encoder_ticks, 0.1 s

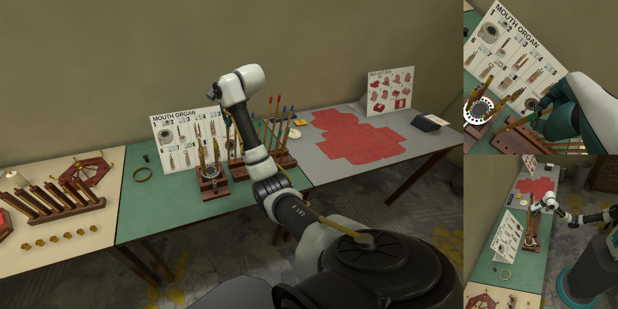R joints 43 19 97 16 -102 6, 571 -348 356, 1 0 -100, 100 -9 1, 0, tips 15 36 124, 17 57 126, 7 45 63, -10 42 56, -22 41 51. Torso joints 456. Base. Head -32 44. Camera 61 -49 762, 61 -38 -70, -53 -85 0
2533,2264,3150,2228,891,2112,0,15,36,124,17,57,126,7,45,63,-10,42,56,-22,41,51,456,0,0,2048,1684,2550

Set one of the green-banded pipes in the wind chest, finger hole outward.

2539,2134,3158,2025,858,2178,0,16,46,121,18,47,123,7,45,63,-10,43,56,-21,41,52,456,0,0,2048,1684,2549
